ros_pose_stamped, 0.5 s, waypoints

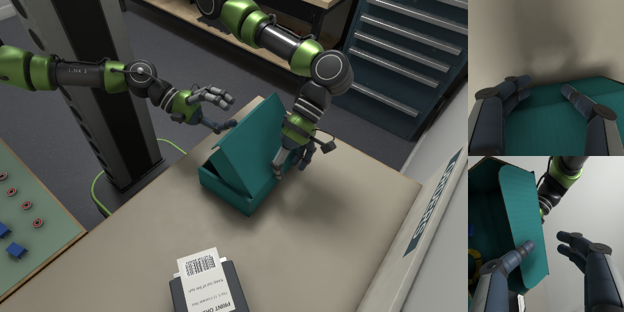R 473 5 994, 94 21 28, -27 -5 96, 34, tips 0 -26 145, 12 25 146, -12 25 146. L 628 51 878, 8 -14 -99, -17 -98 12, 48, tips 0 33 145, 12 -32 147, -12 -32 147. Base. Camera 787 -359 1447, -39 48 -78, 76 65 2
right_pose: {position: {x: 0.4734, y: 0.0052, z: 0.9938}, orientation: {x: 0.373, y: 0.472, z: 0.623, w: 0.500}}
right_gripper: {position: 0.0341}
right_thumb: {thumb_x: 0.0000, thumb_y: -0.0261, thumb_z: 0.1450}
right_index: {index_x: 0.0115, index_y: 0.0250, index_z: 0.1464}
right_middle: {middle_x: -0.0115, middle_y: 0.0250, middle_z: 0.1463}
left_pose: {position: {x: 0.6277, y: 0.0512, z: 0.8781}, orientation: {x: 0.993, y: -0.084, z: 0.047, w: 0.065}}
left_gripper: {position: 0.0476}
left_thumb: {thumb_x: 0.0000, thumb_y: 0.0328, thumb_z: 0.1454}
left_index: {index_x: 0.0115, index_y: -0.0318, index_z: 0.1468}
left_middle: {middle_x: -0.0115, middle_y: -0.0319, middle_z: 0.1470}
base: {forward: 0.0000, left: 0.0000, turn_left: 0.000}

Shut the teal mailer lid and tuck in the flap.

right_pose: {position: {x: 0.4794, y: 0.0054, z: 0.9907}, orientation: {x: 0.426, y: 0.530, z: 0.570, w: 0.460}}
right_gripper: {position: 0.0386}
right_thumb: {thumb_x: 0.0000, thumb_y: -0.0313, thumb_z: 0.1465}
right_index: {index_x: 0.0115, index_y: 0.0251, index_z: 0.1463}
right_middle: {middle_x: -0.0115, middle_y: 0.0254, middle_z: 0.1464}
left_pose: {position: {x: 0.6260, y: 0.0508, z: 0.8772}, orientation: {x: 0.993, y: -0.087, z: 0.048, w: 0.060}}
left_gripper: {position: 0.0483}
left_thumb: {thumb_x: 0.0000, thumb_y: 0.0343, thumb_z: 0.1455}
left_index: {index_x: 0.0115, index_y: -0.0313, index_z: 0.1465}
left_middle: {middle_x: -0.0115, middle_y: -0.0319, middle_z: 0.1466}
base: {forward: -0.0001, left: 0.0003, turn_left: 0.000}
